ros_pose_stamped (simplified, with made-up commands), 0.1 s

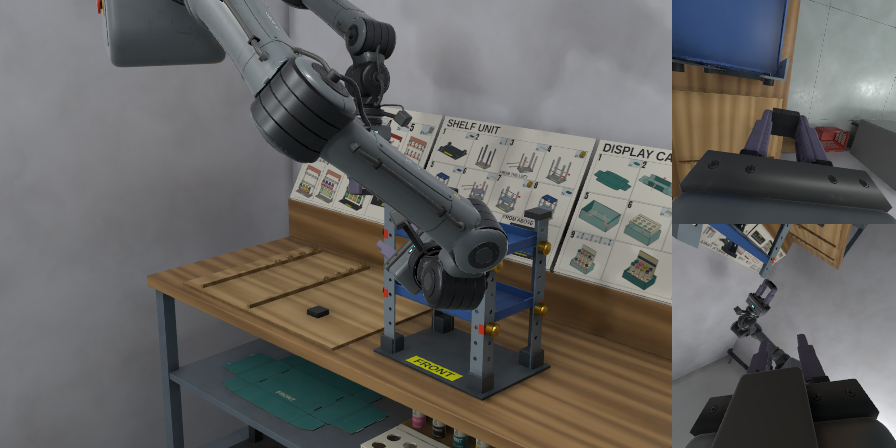R 312 -282 340, -2 100 0, -73 -1 -68, 38. L 374 78 327, -10 -23 -97, -90 -39 19, 34. Base. Camera -137 -1520 754, 26 92 -28, 96 -28 -1
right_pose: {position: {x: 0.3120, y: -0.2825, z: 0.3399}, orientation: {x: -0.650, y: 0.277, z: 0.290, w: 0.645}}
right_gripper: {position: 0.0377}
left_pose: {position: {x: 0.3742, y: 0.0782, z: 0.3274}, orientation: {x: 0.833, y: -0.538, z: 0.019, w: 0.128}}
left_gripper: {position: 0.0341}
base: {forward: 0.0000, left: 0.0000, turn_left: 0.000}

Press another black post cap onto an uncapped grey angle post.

right_pose: {position: {x: 0.3119, y: -0.2831, z: 0.3400}, orientation: {x: -0.651, y: 0.277, z: 0.290, w: 0.645}}
left_pose: {position: {x: 0.4027, y: 0.0438, z: 0.3538}, orientation: {x: 0.841, y: -0.538, z: 0.008, w: 0.048}}
left_gripper: {position: 0.0004}
base: {forward: 0.0003, left: -0.0002, turn_left: 0.000}
